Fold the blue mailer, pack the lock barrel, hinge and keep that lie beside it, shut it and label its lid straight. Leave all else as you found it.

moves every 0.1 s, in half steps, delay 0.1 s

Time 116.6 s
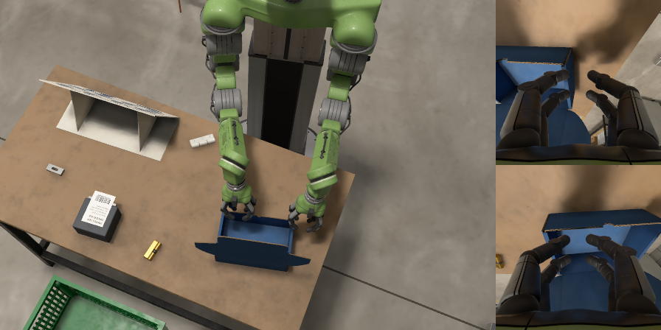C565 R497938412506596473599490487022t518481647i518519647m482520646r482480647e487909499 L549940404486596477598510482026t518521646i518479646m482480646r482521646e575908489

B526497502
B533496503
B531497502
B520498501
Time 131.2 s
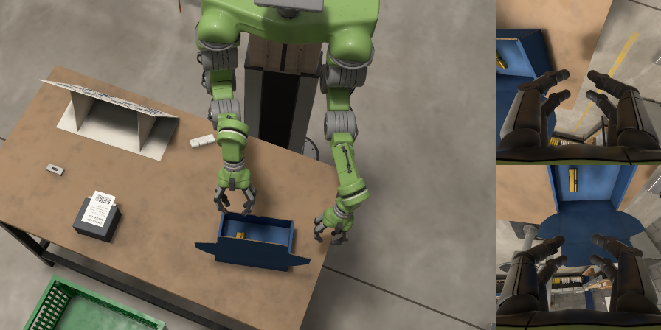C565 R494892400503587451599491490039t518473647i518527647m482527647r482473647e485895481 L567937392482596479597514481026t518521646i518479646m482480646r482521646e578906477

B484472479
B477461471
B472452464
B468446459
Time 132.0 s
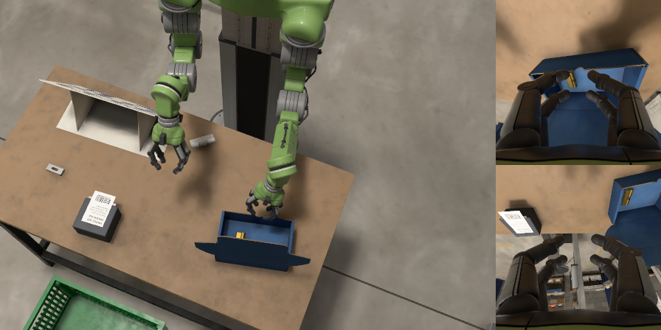C565 R436892441493587452595491470039t518473647i518527647m482527647r482473647e444895522 L506936419479596483592514462026t518521646i518479646m482480646r482521646e534906500

B474457467
R504498499500500500500 B480466473
B487477482
B494489491
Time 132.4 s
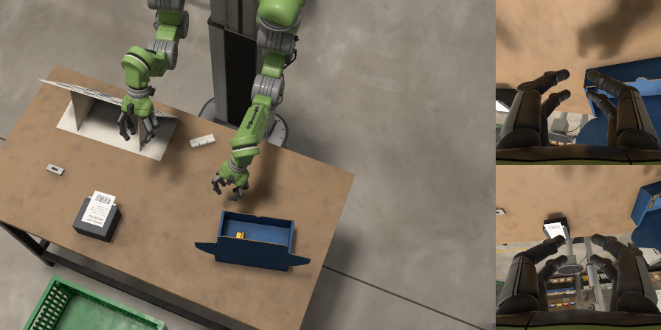C565 R415891460490587452592490463039t518473647i518527647m482527647r482473647e431895539 L484936433478596484588513455026t518521646i518479646m482480646r482521646e519906510

hold
hold
hold
R499498506
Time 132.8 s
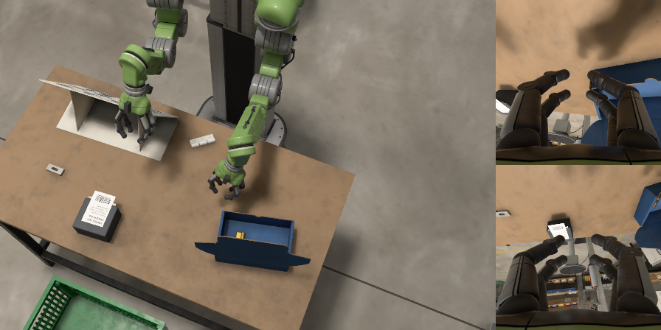C565 R416892459489587453592491462039t518473647i518527647m482527647r482473647e430895540 L484937432477596485588514455026t518521646i518479646m482480646r482521646e518906511

hold
hold
hold
hold
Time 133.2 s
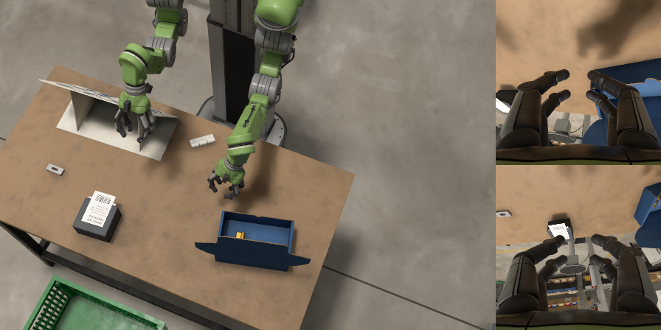C565 R415891461489587452592491462039t518473647i518527647m482527647r482473647e430895540 L484936433477596484588514455026t518521646i518479646m482480646r482521646e518906511

hold
hold
L486500540499514496500t500506500i500495500m500494500r500505500
L472502576496528489500i500494500m500493500r500506500
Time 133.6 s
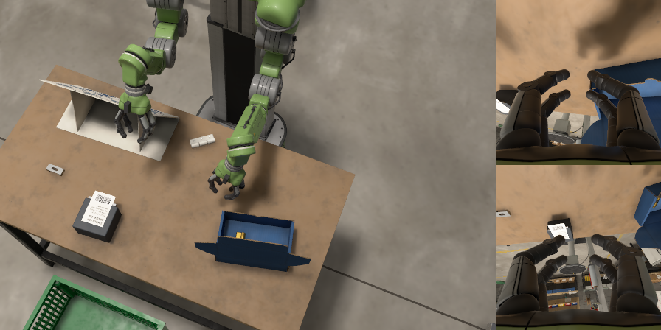C565 R416892460489587452592491462039t518473647i518527647m482527647r482473647e430895540 L483937435477596485587513452028t518522646i518478646m482479646r482522646e518907512

L466504595495534487500
L466502595497534487500
L467504593499536485500
L467506591499536485500
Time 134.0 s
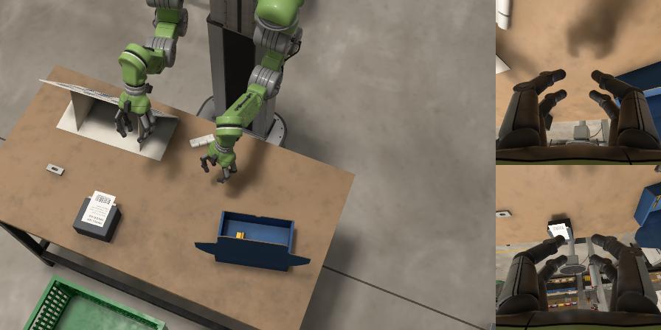C565 R416891460489587452592491462039t518473647i518527647m482527647r482473647e430895540 L476938454484598486573503432038t518527646i518473646m482473646r482527646e518911523

L467506591497536487500
L467506593497536487500
L466504595499536485500
L466506595499534485500
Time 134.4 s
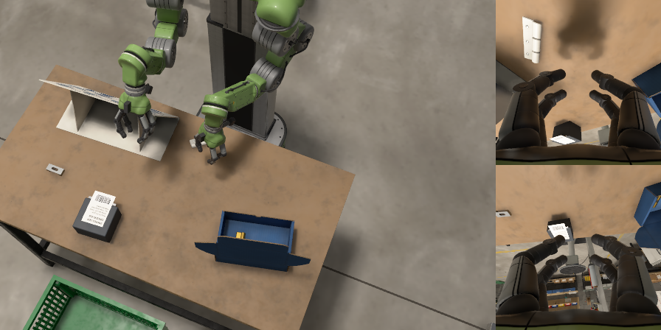C565 R416891460489587452592491462039t518473647i518527647m482527647r482473647e430895540 L469939472490599487554494416038t518527646i518473646m482473646r482527646e521913532

L467510593501534486500
L468520587505534487500
L477550563515526487500
L487574534525514489500
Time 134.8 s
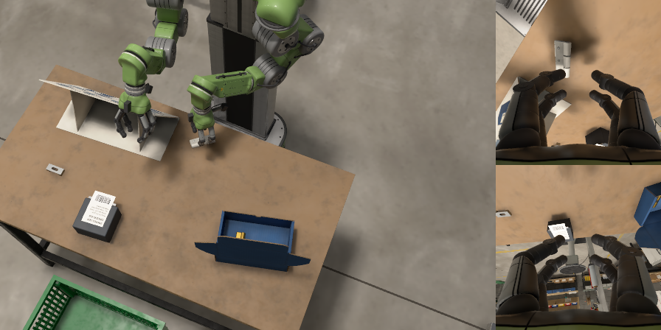C565 R416891460489587452592491462039t518473647i518527647m482527647r482473647e430895540 L463944489497600491534492406038t518527646i518473646m482473646r482527646e522913535

L495558513520506494500
L499522504509502498500
hold
L501498504
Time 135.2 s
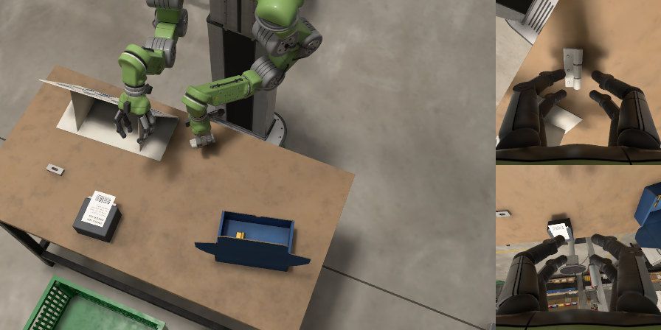C565 R416892460489587452592491462039t518473647i518527647m482527647r482473647e430895540 L463951490500600500531500405038t518527646i518473646m482473646r482527646e521914533

hold
hold
L504534503500502500500
L507566506
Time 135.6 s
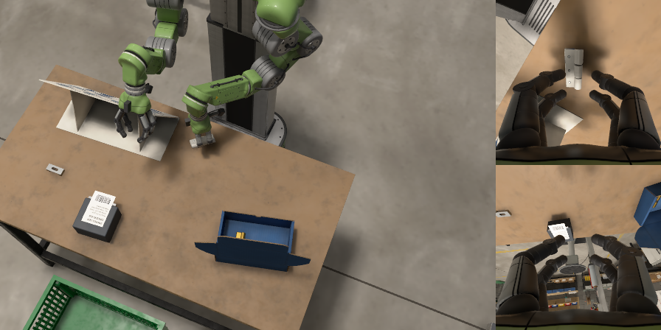C565 R416891460489587452592491462039t518473647i518527647m482527647r482473647e430895540 L463954491500600500531500405038t518527646i518473646m482473646r482527646e521916534

L509568506500502500500e516532511
L505546503
L502522502
L500506502
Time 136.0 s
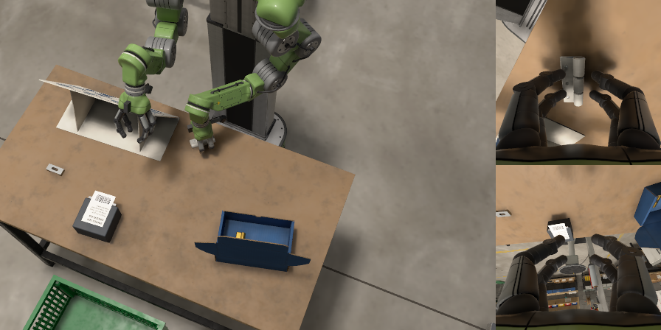C565 R416891460489587452592491462039t518473647i518527647m482527647r482473647e430895540 L464964491500600500530500405037t518527646i518473646m482473646r482527646e523921535

Lt500500501i500500501m500500501
Lt500499501i500501501m500501501r500498500
Lt500496500i500504501m500504501r500495500
L502504502t500495500
Lt500495500i500505500m500505500r500495500
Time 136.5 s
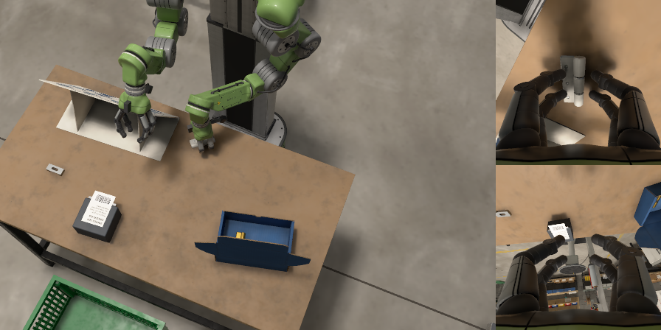C565 R416891460489587452592491462039t518473647i518527647m482527647r482473647e430895540 L464964491500600501530501405034t518524647i518475647m482475647r482524646e523921535

L502504500498500500500t500495500i500505500m500505500r500495500
Lt500495500i500505500m500505500r500495500
Lt500495500i500505500m500505500r500495500
Lt500495500i500504500m500505500r500495500
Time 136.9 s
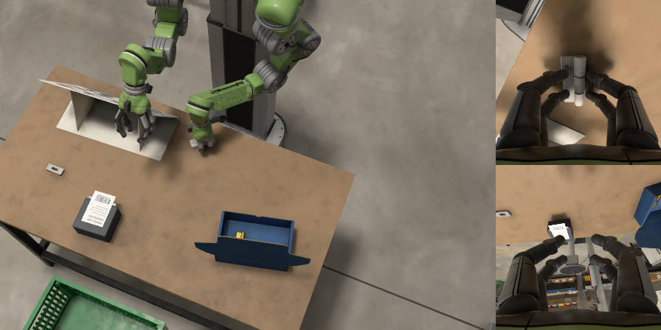C565 R416891460489587452592491462039t518473647i518527647m482527647r482473647e430895540 L463964491500600500530500405023t518518647i518479646m482479646r482519646e524921535

L504504503t500499500i500504500m500505500r500495500
Li500504501r500501500
Li500504501m500504501
Li500504500m500504500
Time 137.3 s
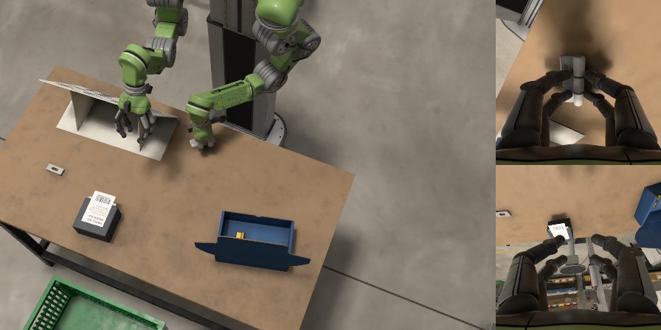C565 R416891460489587452592491462039t518473647i518527647m482527647r482473647e430895540 L464964491500600500530500405018t518517647i518482646m482484646r482517647e524921535

Li500505500m500505500
Li500505500m500506500
Li500505500m500501500
Lt500494498i500506498m500506498r500492498
Lt500485494i500517492m500517492r500479492
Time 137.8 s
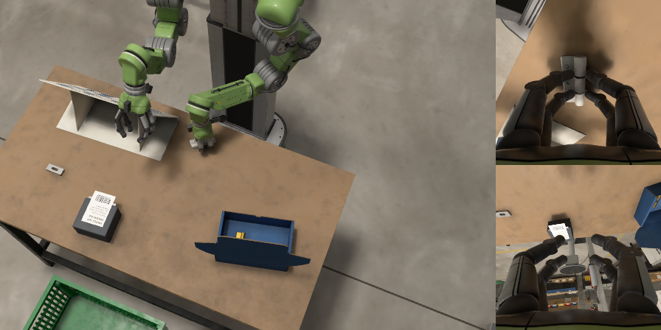C565 R416891460489587452592491462039t518473647i518527647m482527647r482473647e430895540 L463964491499600500530500404015t518518647i518487647m482487647r482519647e524921535

Lt500477489i500528485m500528484r500469485
Lt500476488i500530483m500531482r500468483
Lt500477489
Lt500478489m500530483
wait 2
L502478500498500500500
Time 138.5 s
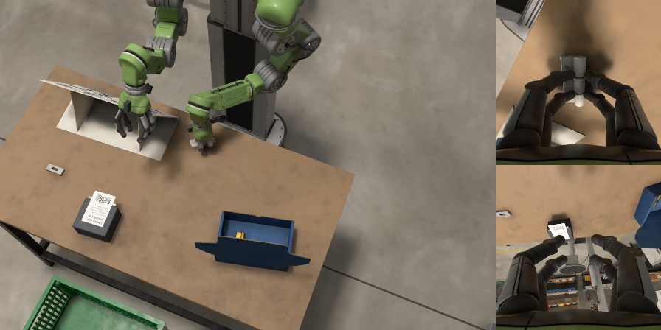C565 R416891460489587452592491462039t518473647i518527647m482527647r482473647e430895540 L464964491500600500530500405012t518515646i518488646m482488646r482516646e524921535

L502452502496500501500
L502420502489500504500
L504404501485500505500
L514406480483492505500
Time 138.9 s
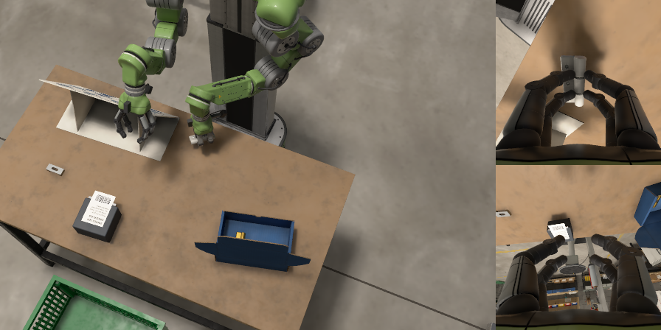C565 R416891460489587452592491462039t518473647i518527647m482527647r482473647e430895540 L464950491497600493530494405012t518515646i518488646m482488646r482516646e525915536

L526424454487484505500
L537456428493476505500
L543480409497470504500
L549496402500468502500
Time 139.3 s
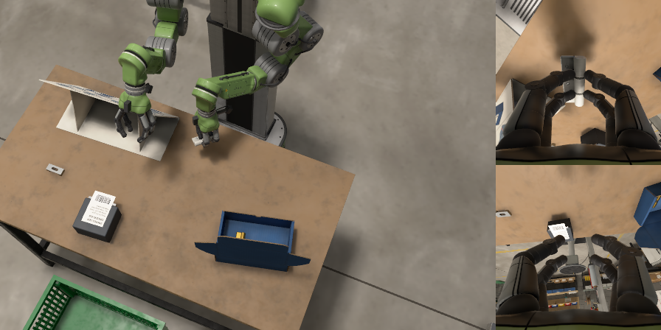C565 R416891460489587452592491462039t518473647i518527647m482527647r482473647e430895540 L471940478496599487544490411012t518515646i518488646m482488646r482516646e523912534

L551498402500468502500
L550500404499468504500
L550498404499468504500
L551498402499468504500
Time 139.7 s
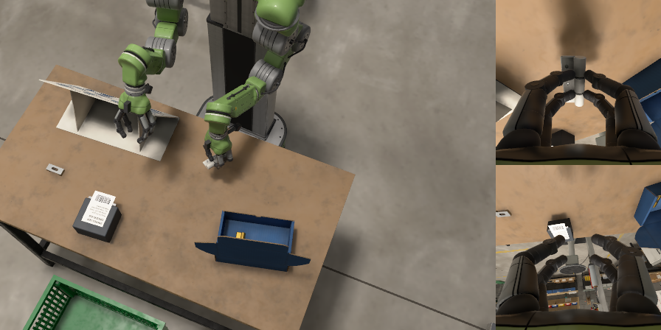C565 R416891460489587452592491462039t518473647i518527647m482527647r482473647e430895540 L481940457496599487563493423012t518515646i518488646m482488646r482516646e518912525

L549498402497466504500
L549498402497466504500
L549498402499468504500
L550498404499468504500
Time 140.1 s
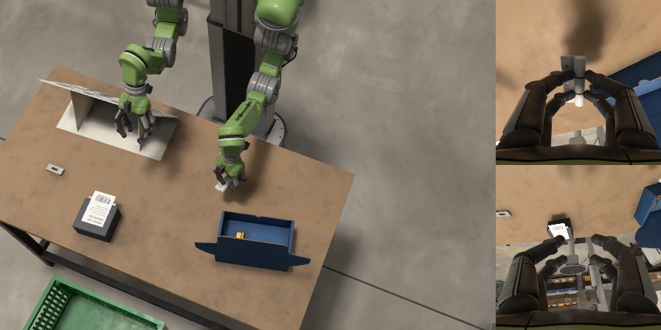C565 R416891460489587452592491462039t518473647i518527647m482527647r482473647e430895540 L491940437496599487580495440012t518515646i518488646m482488646r482516646e516910511

L548498404497468504500
L548496404497468504500
L549496402498468502500
L549498402498466502500
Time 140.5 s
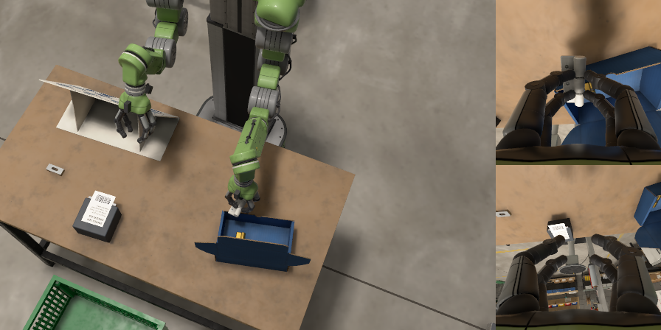C565 R416891460489587452592491462039t518473647i518527647m482527647r482473647e430895540 L502940417497599487591497459012t518515646i518488646m482488646r482516646e517906495

L549498402497466504500
L548496404497468505500
L545496411497470504500
L528496442498480502500
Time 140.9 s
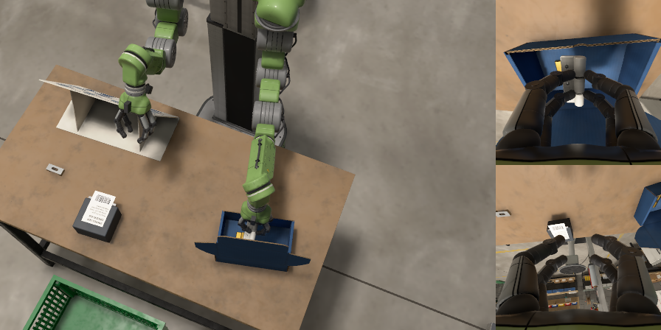C565 R416891460489587452592491462039t518473647i518527647m482527647r482473647e430895540 L512940397497599487598500481012t518515646i518488646m482488646r482516646e520899479

hold
hold
L497496505
hold
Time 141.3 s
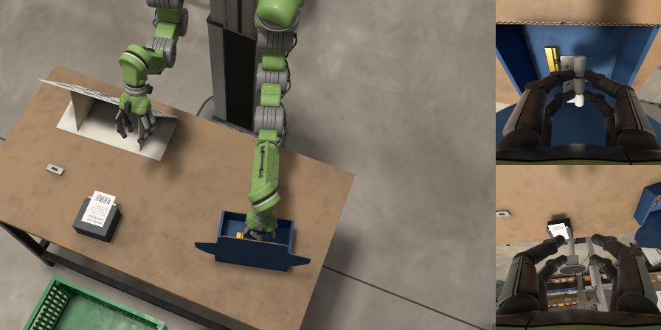C565 R416891460489587452592491462039t518473647i518527647m482527647r482473647e430895541 L513940394498599486599500484012t518515646i518488646m482488646r482516646e521898477

hold
hold
L498498502
hold
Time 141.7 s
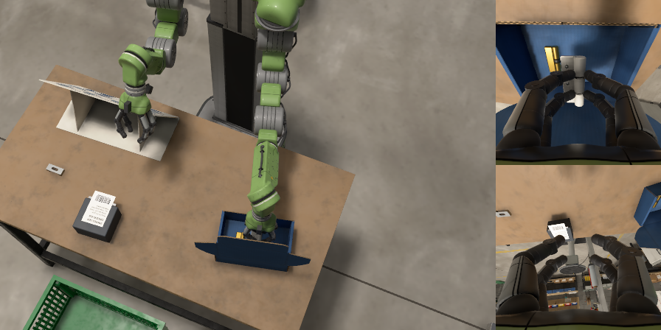C565 R416892460489587452592491462039t518473647i518527647m482527647r482473647e430895540 L513940394498599486599500484012t518515646i518488646m482488646r482516646e520898477

hold
hold
L498538502509500498500t500476488i500532481m500533480r500467481
L496580497517498497500i500533480r500466481
L496600497519498498500t500475487m500534479
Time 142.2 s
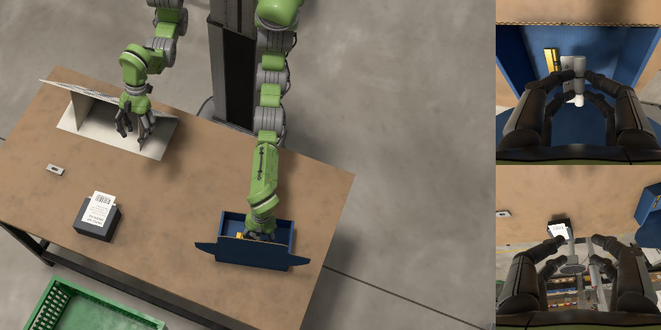C565 R416891460489587452592491462039t518473647i518527647m482527647r482473647e430895540 L513948394499600492599500485011t518515646i518488646m482488646r482516646e520899474

L498588498515500497500
L500566502509500498500
L499540504t500481491i500526486m500527486r500473487
L499518506t500493498i500510497m500510497r500490497
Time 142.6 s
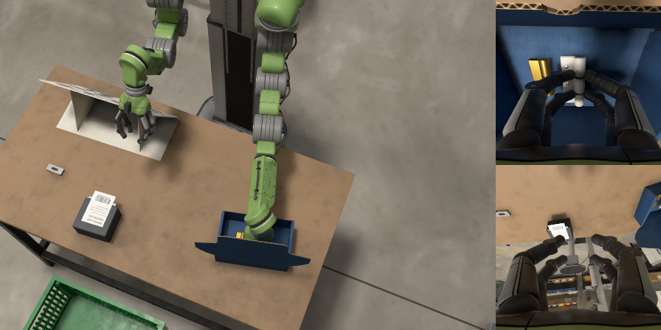C565 R416892460489587452592491462039t518473647i518527647m482527647r482473647e430895541 L513963393500600500599500485012t518515646i518488646m482488646r482516646e520901470

Lt500501500i500499500m500499500r500501500
L499500504500500500500t500501500i500499500m500499500
Lt500501500i500498500m500498500r500501500
Lt500502500i500498500m500498500r500501500
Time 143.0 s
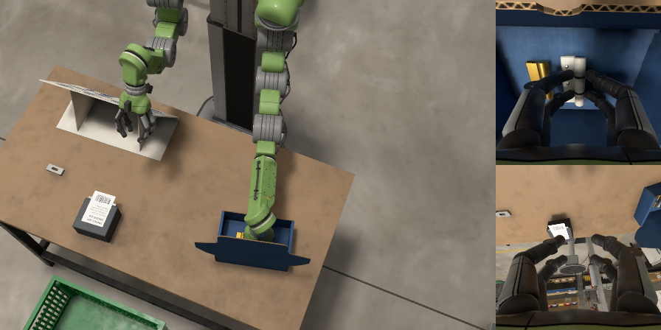C565 R416891460489587452592491462039t518473647i518527647m482527647r482473647e430895540 L513963393500600500599500485016t518518647i518486646m482487646r482519647e520901471

Lt500503499i500496500m500496500r500503499
hold
Lt500500499i500496500m500496500
Lt500499500r500499500
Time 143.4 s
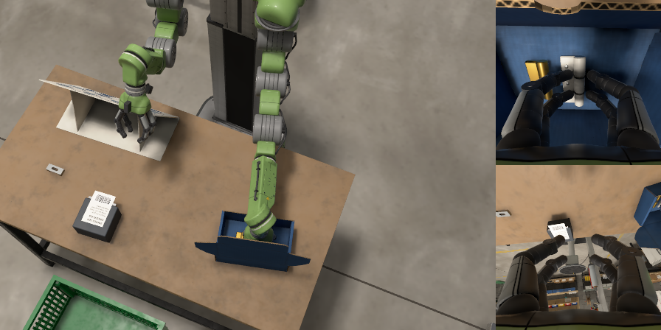C565 R416891460489587452592491462039t518473647i518527647m482527647r482473647e430895540 L513963393500600500599500485021t518520646i518483645m482484645r482521646e520902471

Lm500497501
hold
L499496504i500498501
L499482504
L500462502498500500500i500500501
L500438502494500501500t500501500i500499500m500497500r500501500
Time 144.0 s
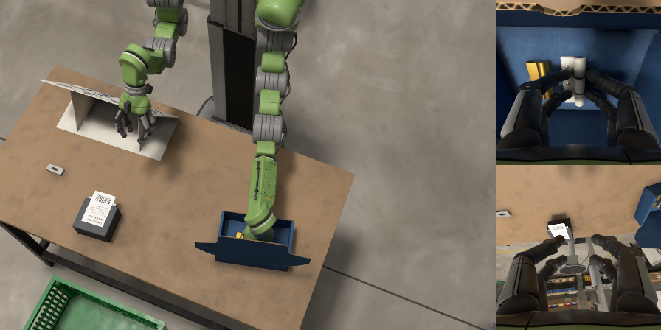C565 R416891460489587452592491462039t518473647i518527647m482527647r482473647e430895540 L513961393500600500599500485022t518519646i518481646m482482646r482520646e520900471

L499424504487500502500i500499500
L499416506483500503500t500501501m500498500r500501501
L501420506481500504500
L501448506i500499500
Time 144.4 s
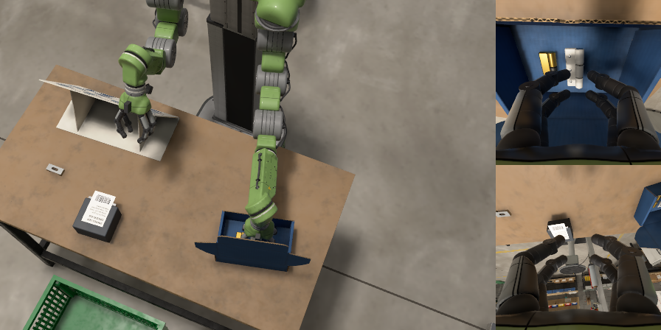C565 R416891460489587452592491462039t518473647i518527647m482527647r482473647e430895540 L513946393498599490599500485024t518520646i518480646m482480646r482521646e520899476

L499480504496500501500
hold
hold
L500498502
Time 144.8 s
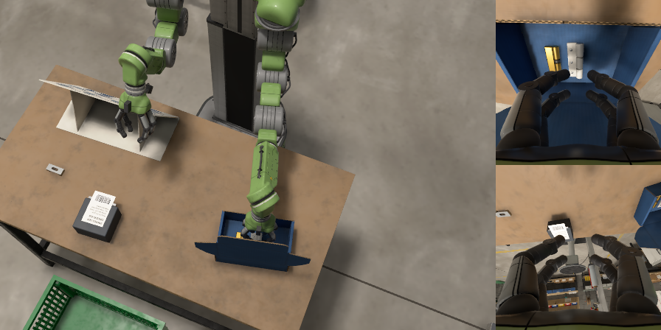C565 R416892460489587452592491462039t518473647i518527647m482527647r482473647e430895540 L513942393498599486599500485025t518521647i518479646m482480646r482521647e520899477

R499490504e499494496 L501490504e498492498
R499478506e499482496 L501478504e498480498
R499464504e499468496 L499464504e498466498
R499452504e499454496 L500450502e499454496
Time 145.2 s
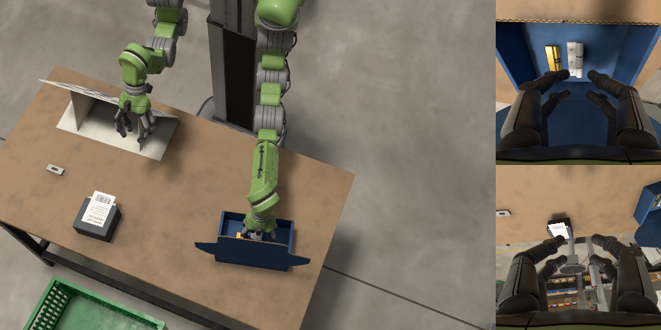C565 R416889460489587452592491462039t518473647i518527647m482527647r482473647e430891540 L513939393497599486599500485025t518521647i518479646m482480646r482521647e520895477

R499444504e499448496 L500442502e499448496
R499446504e498448498 L499446504e499448496
R499450504e498452498 L499450504e498450498
R499452504e499454496 L499450504e498452498
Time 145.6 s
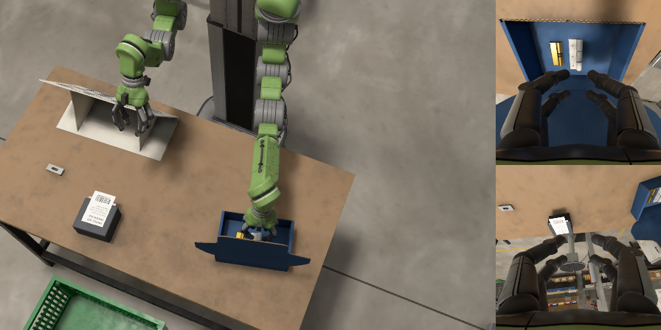C565 R416878460489587452592491462039t518473647i518527647m482527647r482473647e430880540 L513929393497599486599500485025t518521647i518479646m482480646r482521647e520885477

R500454502e499456496 L500452502e499454496
R500456502e498456498 L500454502e498456498
R499456504e500458498 L499456504e498456498
R499454504e498456498 L499452504e498454498
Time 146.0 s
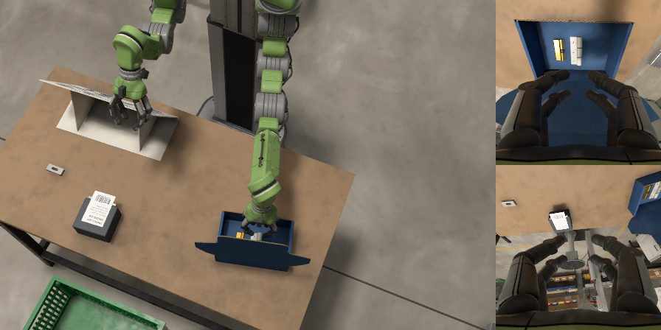C565 R416868460489587452592491462039t518473647i518527647m482527647r482473647e430871540 L513919393497599486599500485025t518521647i518479646m482480646r482521647e520875477

R499454504e498456498 L499452504e498454498
R499458504e500458498 L499456504e498456498
R499466504e500466500 L499466504e498462498
R499480504e500480498 L500480502e500474500
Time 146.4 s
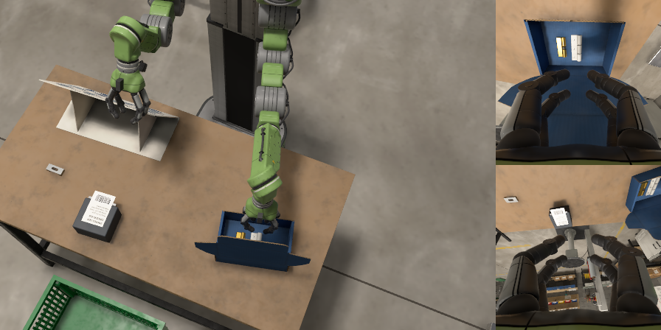C565 R416860460489587452592491462039t518473647i518527647m482527647r482473647e430862540 L513910393497599486599500485025t518521647i518479646m482480646r482521647e520867477

Le498488500
hold
hold
hold
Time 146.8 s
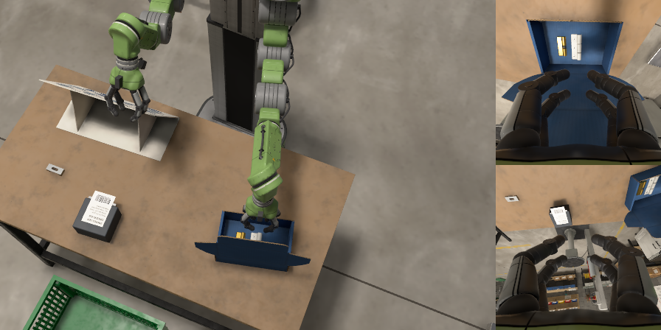C565 R416858460489587452592491462039t518473647i518527647m482527647r482473647e430862540 L513909393498599486599500485025t518521647i518479646m482480646r482521647e520865477

hold
B502501504
B506506517
B513512535
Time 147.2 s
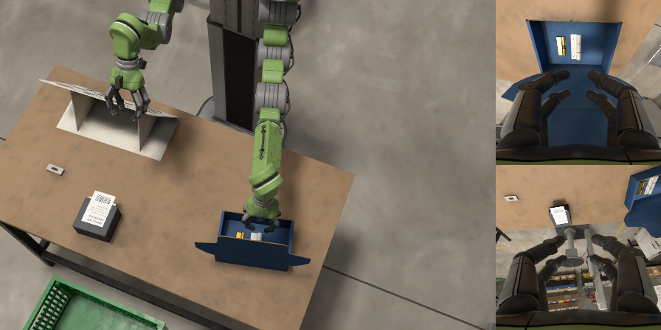C565 R418858458490587452593491464039t518473647i518527647m482527647r482473647e431862538 L516908393498599486599500487025t518521647i518479646m482480646r482521647e522865476

B519518552
L507506493 B523521563
B525523566
B524522563
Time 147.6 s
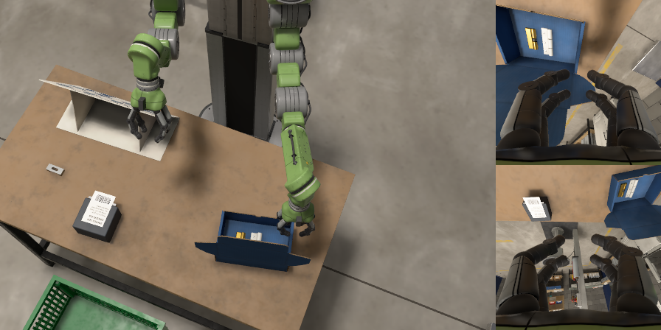C565 R442859436498587451598491480039t518473647i518527647m482527647r482473647e442862518 L550909388500599486600500503025t518521647i518479646m482480646r482521647e542865472

B520519553
B513513538
B506506519
R489496514
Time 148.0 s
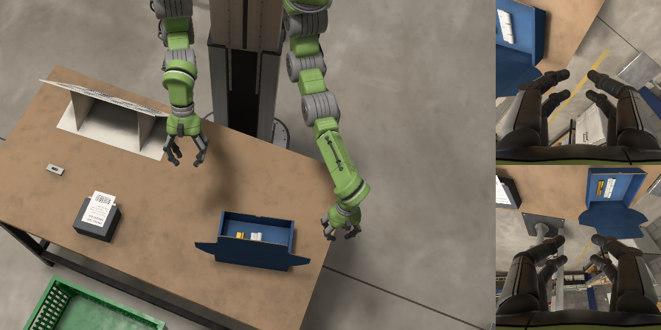C565 R463858423503587451599492491039t518473647i518528647m482527647r482473647e451862506 L575910388501599486599501515025t518521647i518479646m482480646r482521647e556866472

hold
hold
hold
hold
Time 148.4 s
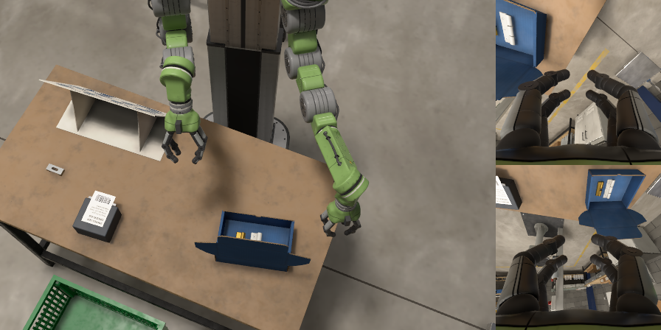C565 R460858425504587451599491491039t518473647i518528647m482527647r482473647e451862505 L572908389502599486599500515025t518521647i518479646m482480646r482521647e556865471

hold
hold
hold
hold
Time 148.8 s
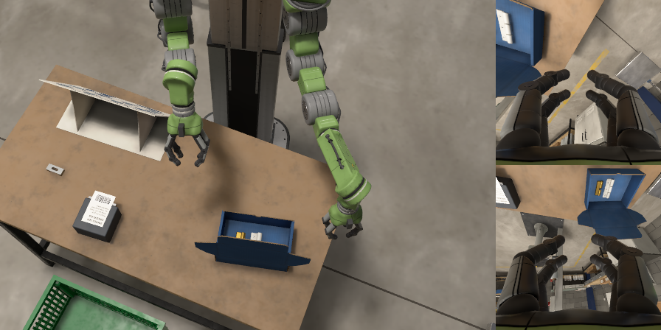C565 R462858424503587451599491491039t518473647i518528647m482527647r482473647e451862505 L574909389501599486599501515025t518521647i518479646m482480646r482521647e556865471

hold
R461524512503514496500t500498500i500502500m500502500r500497500
R426548522504530493500
R404562529504538491500m500502500r500498500
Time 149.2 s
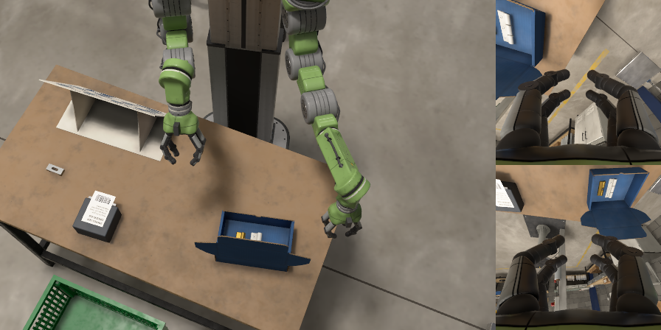C565 R454863426501588452598489481041t518471647i518529647m482528647r482471647e449865508 L573909389502599486599500515025t518521647i518479646m482480646r482521647e556865471

R401560533506538491500
R401558533506538491500
R404558531506538491500
R404560531506538493500
